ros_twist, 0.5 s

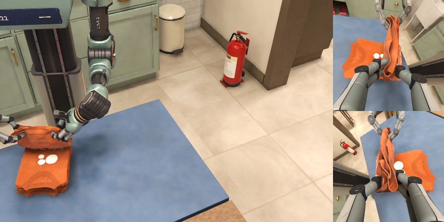R 320 -70 187, -21 68 -70, 96 1 -27, 1, tips 0 -13 146, 12 6 147, -12 5 148. L 322 64 188, -20 -68 -71, -96 -1 28, 3, tips 0 13 147, 12 -6 147, -12 -9 146. Base. Camera 1273 370 1162, -73 6 -68, 8 100 1

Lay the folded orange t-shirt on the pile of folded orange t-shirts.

right_twist: {linear: {x: 0.054, y: 0.001, z: -0.042}, angular: {x: 0.00, y: 0.20, z: 0.01}}
right_gripper: {position: 0.000}
right_thumb: {thumb_x: 0.000, thumb_y: 0.000, thumb_z: 0.000}
right_index: {index_x: 0.000, index_y: 0.000, index_z: 0.000}
right_middle: {middle_x: 0.000, middle_y: 0.000, middle_z: 0.000}
left_twist: {linear: {x: 0.054, y: 0.002, z: -0.043}, angular: {x: -0.01, y: 0.19, z: 0.00}}
left_gripper: {position: 0.000}
left_thumb: {thumb_x: 0.000, thumb_y: 0.000, thumb_z: 0.000}
left_index: {index_x: 0.000, index_y: 0.000, index_z: 0.000}
left_middle: {middle_x: 0.000, middle_y: 0.000, middle_z: 0.000}
cmd_vel: {linear: {x: 0.000, y: 0.000}, angular: {z: 0.000}}
